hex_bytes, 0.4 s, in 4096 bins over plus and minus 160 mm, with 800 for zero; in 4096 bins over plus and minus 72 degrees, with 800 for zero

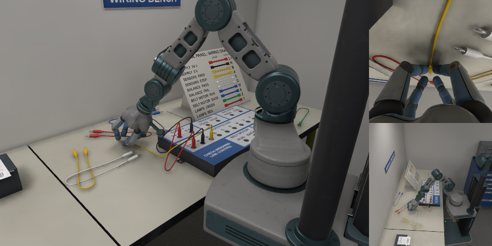R -220 472 928, -53 81 25, -82 -41 -39, 22, tips 0 -20 157, 20 0 157, 0 21 157, -21 0 158. Base. Camera 1317, 0 41 91, 100 0 0

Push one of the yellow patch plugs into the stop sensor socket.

800800800800800800F9E8008997C273180079B80073D7A08CC80079F800800800
